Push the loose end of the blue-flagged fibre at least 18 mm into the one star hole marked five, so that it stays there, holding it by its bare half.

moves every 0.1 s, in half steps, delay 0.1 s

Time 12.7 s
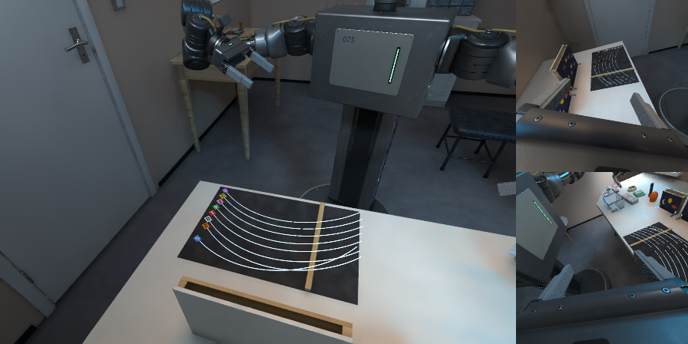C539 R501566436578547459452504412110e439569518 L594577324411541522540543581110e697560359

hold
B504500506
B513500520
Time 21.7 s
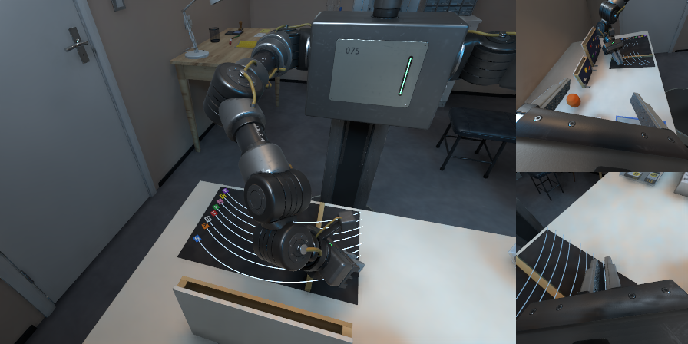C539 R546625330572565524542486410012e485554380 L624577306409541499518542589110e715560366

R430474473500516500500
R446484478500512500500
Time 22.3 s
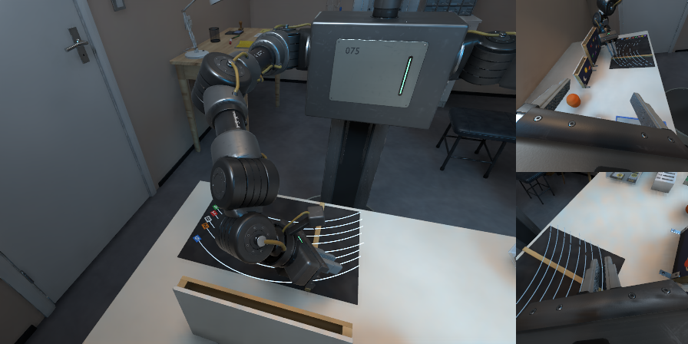C539 R533619325574565516532486406012e480551382 L624577306409541499518542589110e715560366

hold
R515512508
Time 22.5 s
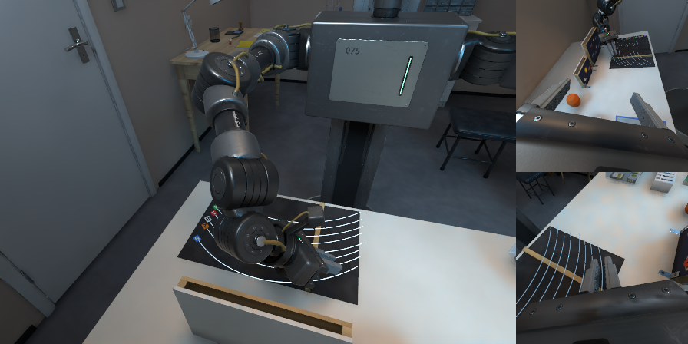C539 R533619325574565516532486406012e480551382 L624577306409541499518542589110e715560366

R530524514500502500500
R535534516
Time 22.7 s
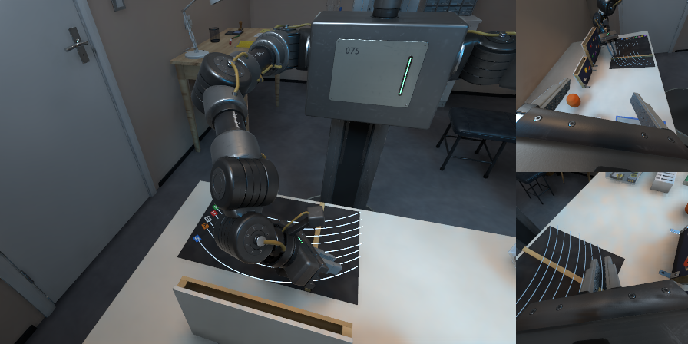C539 R533619325574565516532486406012e480551382 L624577306409541499518542589110e715560366

R529534512
R519534506e507528496
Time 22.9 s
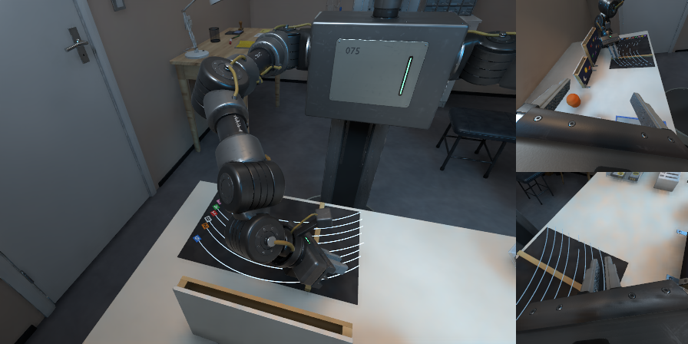C539 R537622327574565516532486406012e479554383 L624577306409541499518542589110e715560366

R510530502e510528493
R504526498
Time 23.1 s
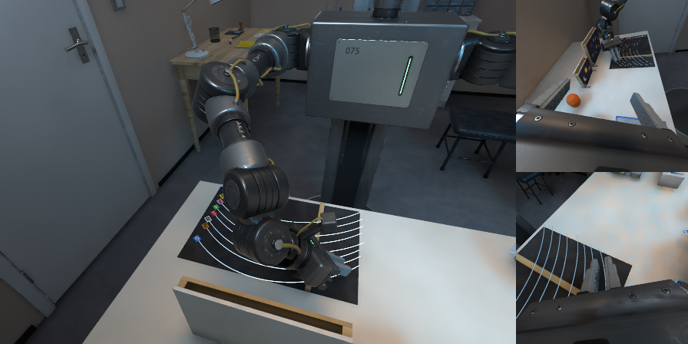C539 R539626327574565516532486406012e479556382 L624577307409541499518542589110e715560366

R501520497
hold
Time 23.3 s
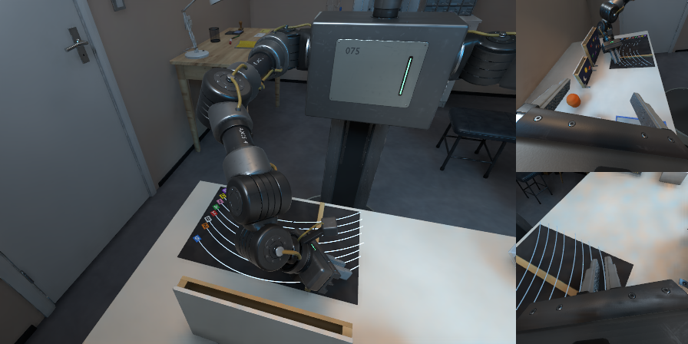C539 R540629327574565516531486406012e480559382 L624577306409541499518542589110e715560366

hold
hold
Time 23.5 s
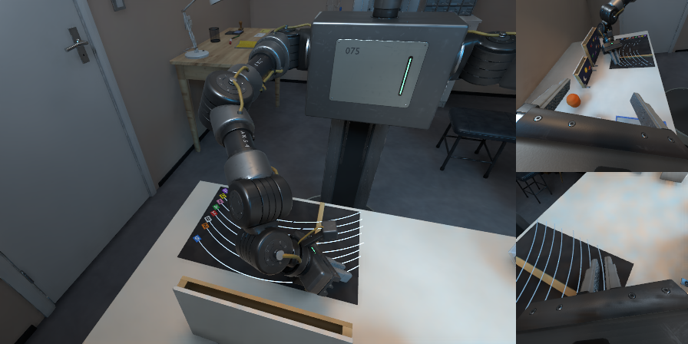C539 R540630327574565516532486406012e481559382 L624577306409541499518542589110e715560366

R498500501500500500488
hold
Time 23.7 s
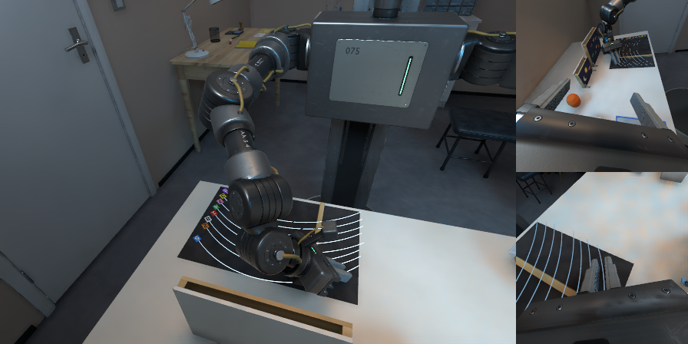C539 R540630327574565516532486406012e481559382 L624577306409541499518542589110e715560366

hold
hold
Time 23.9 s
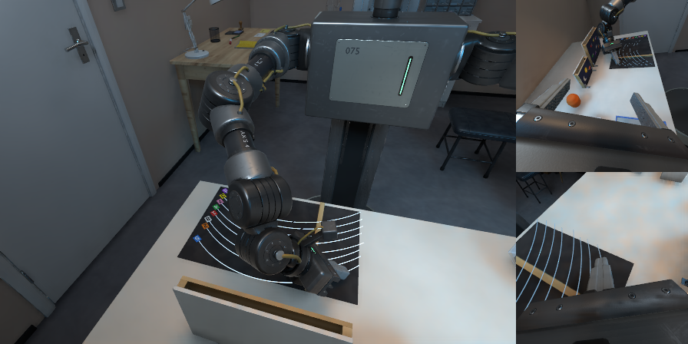C539 R540630327574565516532486406000e481559382 L624577306409541499518542589110e715560366

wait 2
R500476500
R498450501500502500500
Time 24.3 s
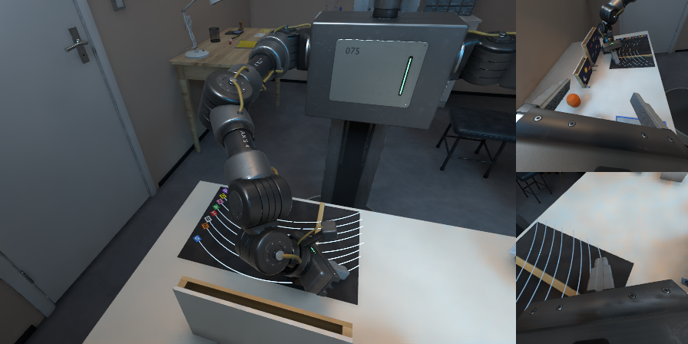C539 R540630327574565516532486406000e481559382 L624577306409541499518542589110e715560366

R490420503501504502500
R479404508503508501500
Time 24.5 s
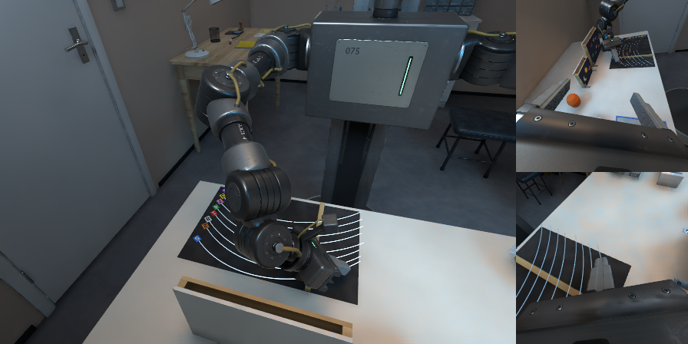C539 R539624327575565515531486406000e480557382 L624577306409541499518542589110e715560366

R467394510507512501500
R460398514509514500500
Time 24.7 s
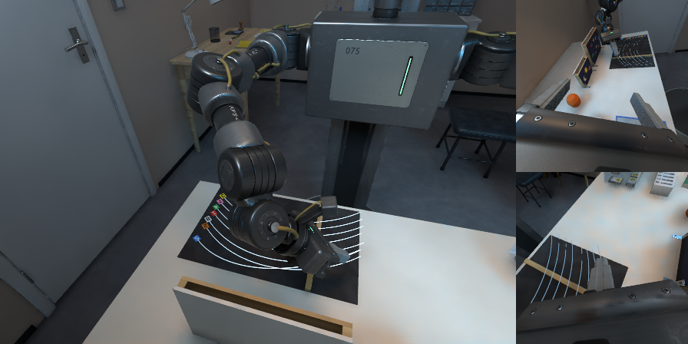C539 R537614328575565513528488405000e476551384 L624577306409540499518542589110e715560366

R458398515510516502500
R456398516510518502500
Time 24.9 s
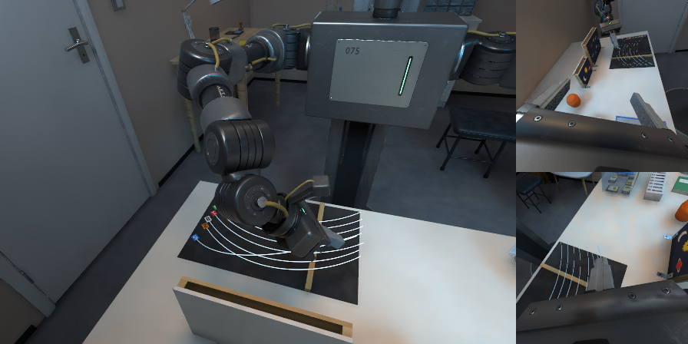C539 R533604329575565512523491403000e471545387 L624577306409540499518542589110e715560366

R455400514507524501500
R455408514507530501500
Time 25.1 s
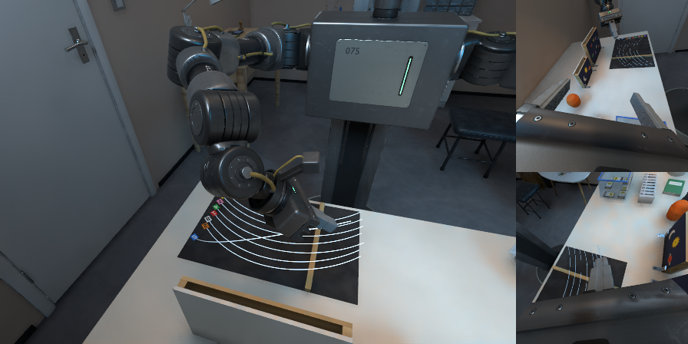C539 R529594330575565509516494402000e467539391 L624577306409540499518542589110e715560366

R454418515506536499500
R455426514506538499500
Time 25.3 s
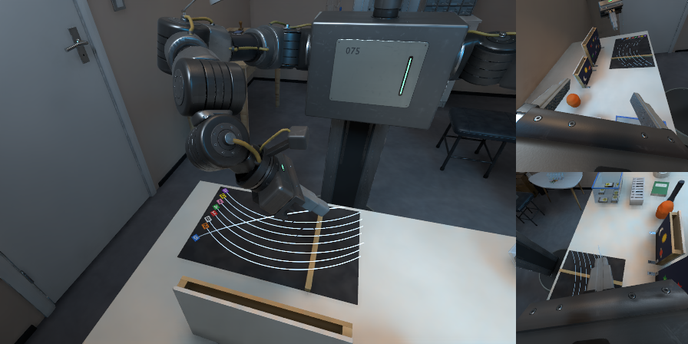C539 R524585332575566501505496400000e461536396 L624577306409540499518542589110e715560366

R457434513504540500500
R459436512504540500500
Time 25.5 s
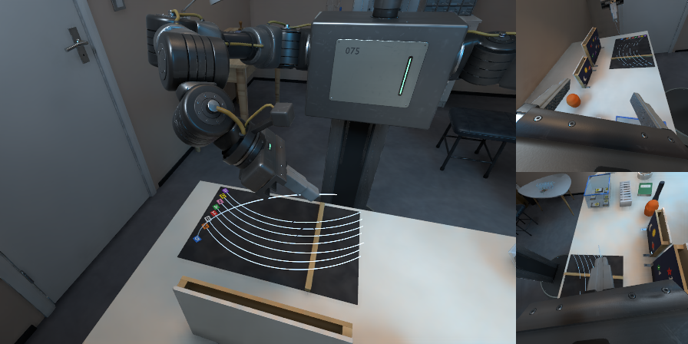C539 R520578333575565492492498400000e454534402 L624577307409540499518542589110e715560366

R456444511504538498500
R454452510502538499500
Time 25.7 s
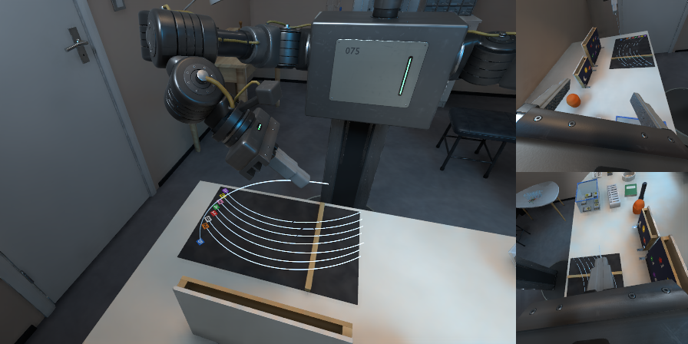C539 R516572334573566483478499402000e449533408 L624577306409540499518542589110e715560366

R451464509502538499500
R449470510500540500500
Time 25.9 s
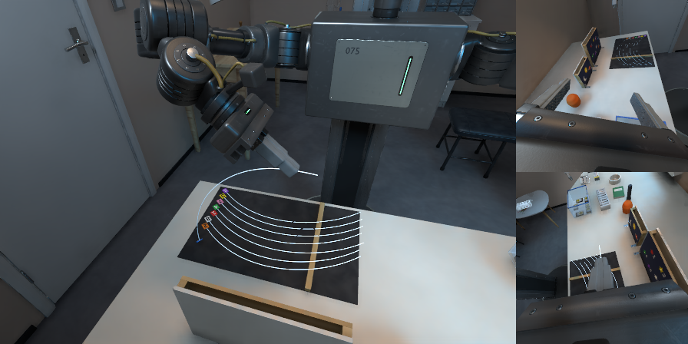C539 R511568335571566474465500406000e445533414 L624577306409540499518542589110e715560366

R448478508500540500500
R446480509500540500500
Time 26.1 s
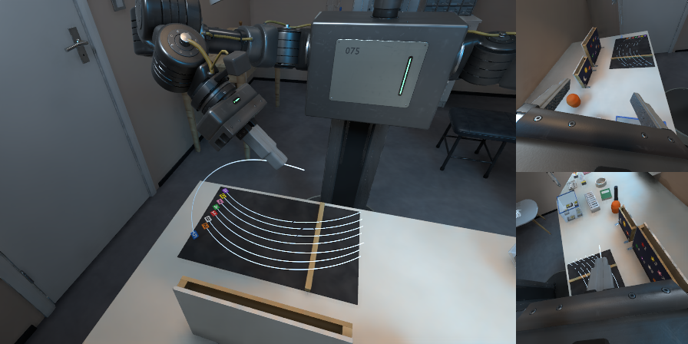C539 R506565336567566464453500412000e441533419 L624577306409540499518542589110e715560366

R445484510500538500500
R445488510500538500500
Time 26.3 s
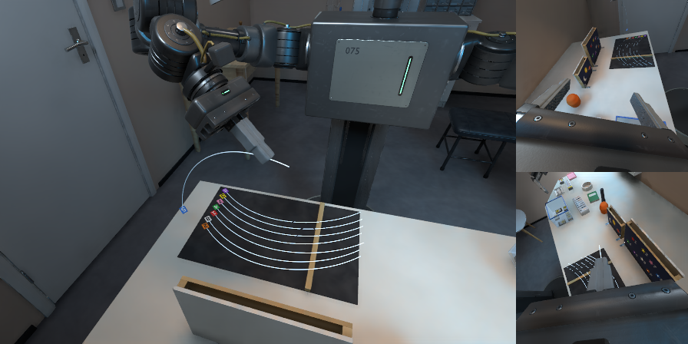C539 R501563337561566456441500419000e438533424 L624577307409540499518542589110e715560366

R445494510500540500500
R445502510500540500500
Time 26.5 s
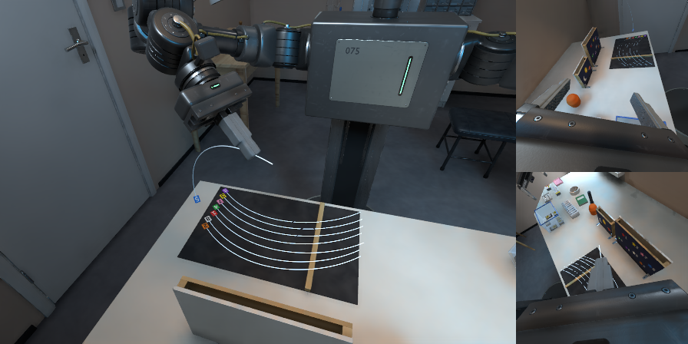C539 R495562338555566448431500427000e435534429 L624577307409540499518542589110e715560366

R443508511500540500500
R443514511500540500500
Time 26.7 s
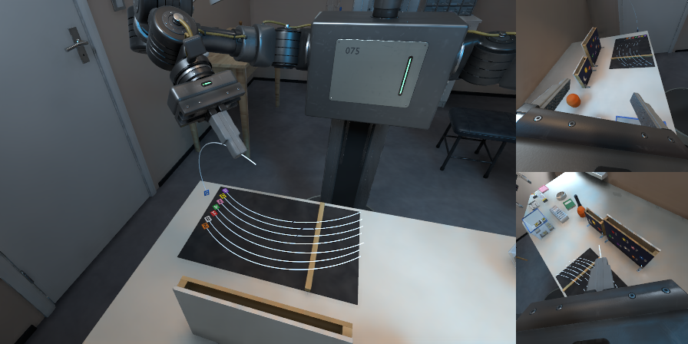C539 R490563339547565441422500438000e433535433 L624577307409540499518542589110e715560366

R445518510500540500500
R446520509500540500500
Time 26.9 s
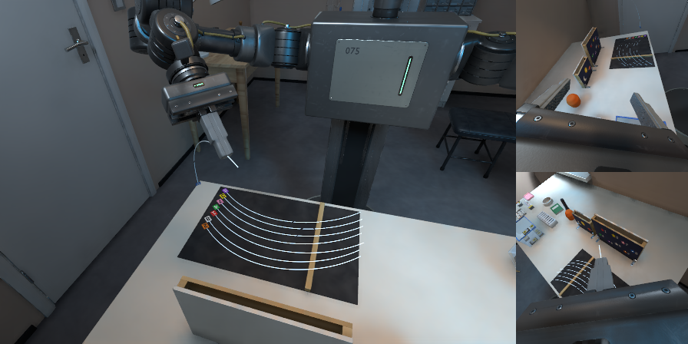C539 R484564340539565435414500449000e431536437 L624577307409541499518542589110e715560366

R453524504500540500500
R462528497500540500500
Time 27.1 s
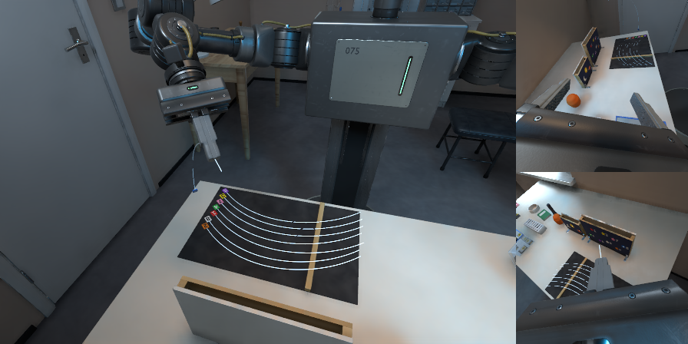C539 R479566340529565430408500461000e430537440 L624577307409541499518542589110e715560366

R477540482498540501500
R492548471498540501500
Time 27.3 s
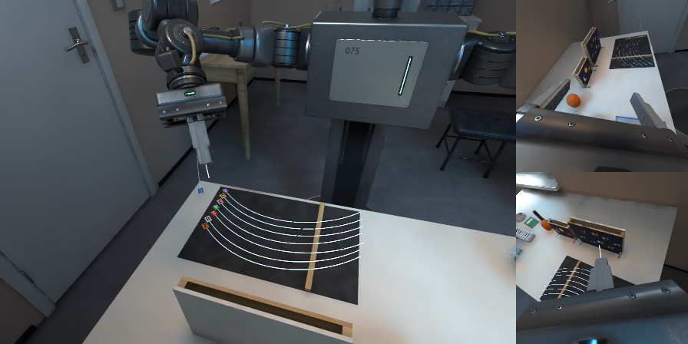C539 R475569340520565427403500474000e430538441 L624577307409541499518543589110e715560366

R503554462496538502500
R509556460496540500500
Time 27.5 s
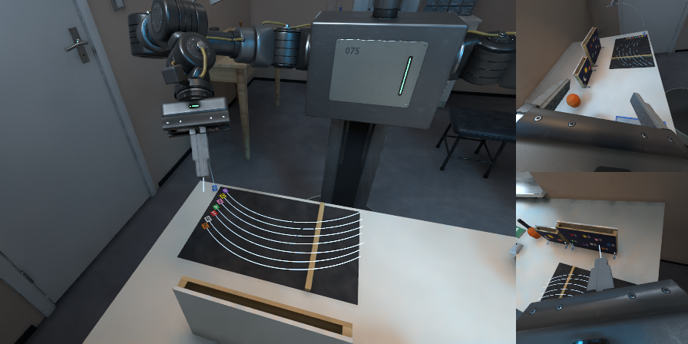C539 R475574337510565424401500487000e431539438 L624577307409541499518543589110e715560366

R510558459496540500500
R511564456496538500500
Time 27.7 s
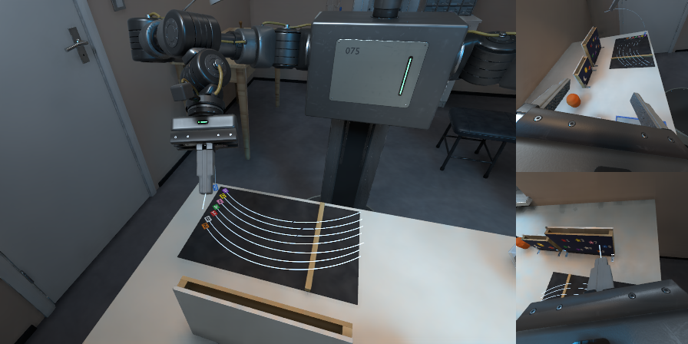C539 R476580332499563423400500501000e433540432 L624577306409541499518542589110e715560366

R512576453494534501500
R512590453494530501500
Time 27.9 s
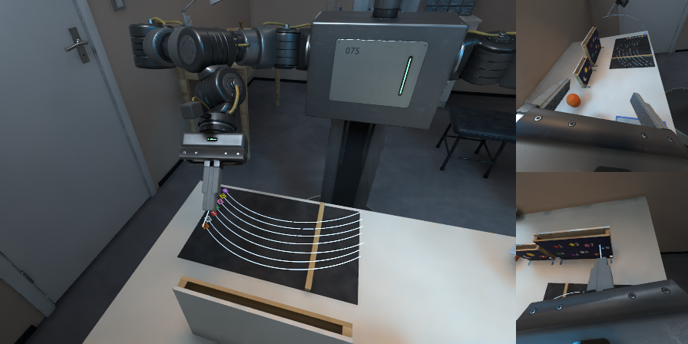C539 R477586328490562422401500513000e436541424 L624577307409541499518543589110e715560366

R511588461495522503500e536540439
R508580467495514503500
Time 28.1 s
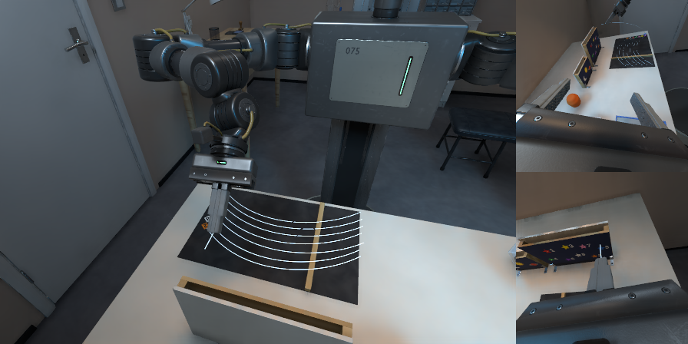C539 R478595324482561422403500523000e440545416 L624577306409541499518542589110e715560366

R507566474495508503500
R505556479496506500500
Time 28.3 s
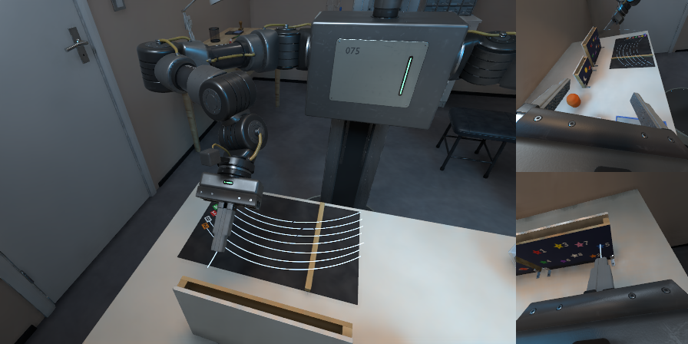C539 R479602320478559422404500527000e443549411 L624577306409541499518542589110e715560366

R503542485496504500500
R502530490498504501500
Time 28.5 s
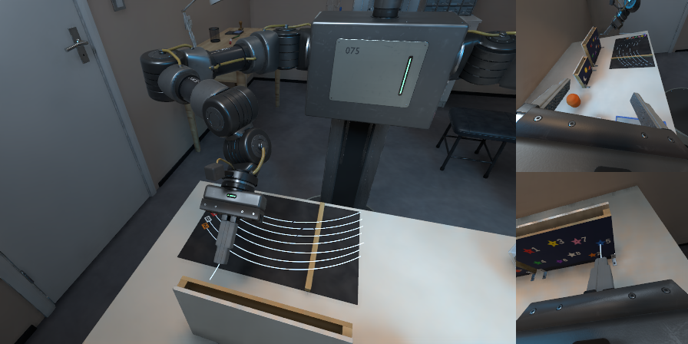C539 R479608318477558422404500529000e445553409 L624577307409541499518542589110e715560366

R502516495
hold
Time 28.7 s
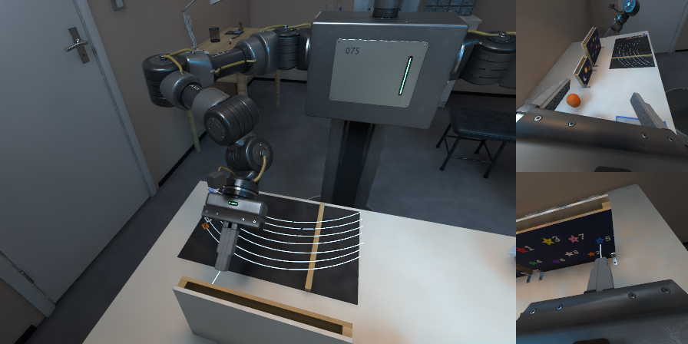C539 R480610317475558422405500530000e445556408 L624577306409541499518542589110e715560366

hold
hold
R498502496
